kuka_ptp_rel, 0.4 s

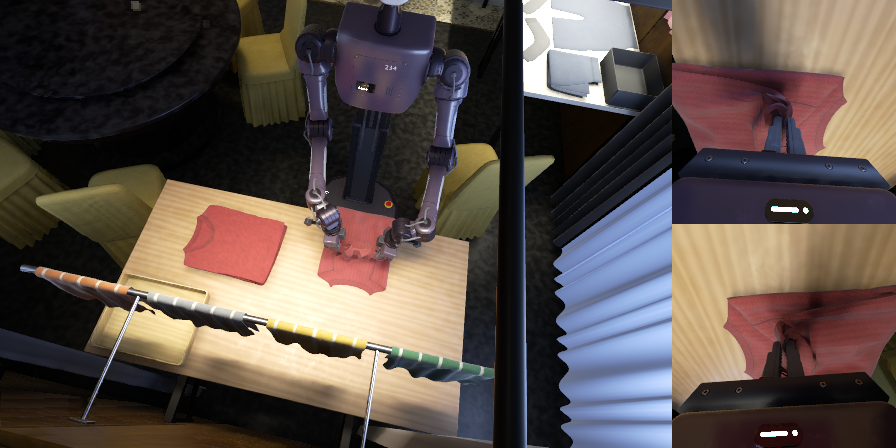R joints 17 -9 -7 71 -34 -81 -47, 527 -31 892, 7 21 -98, -100 0 -7, 7. L joints 25 10 -11 66 -76 -64 -9, 525 135 892, 6 -21 -98, 100 -1 7, 7. Torso joints 900. Base. Camera 1128 28 2265, -45 -5 -89, -20 98 4

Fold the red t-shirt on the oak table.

R: PTP_REL {A1 10.51, A2 -0.59, A3 2.84, A4 -19.39, A5 -0.38, A6 2.02, A7 0.12}
R: GRIP(6.7)
L: PTP_REL {A1 9.73, A2 -2.25, A3 -2.24, A4 -20.61, A5 5.93, A6 2.07, A7 -7.89}
L: GRIP(6.9)
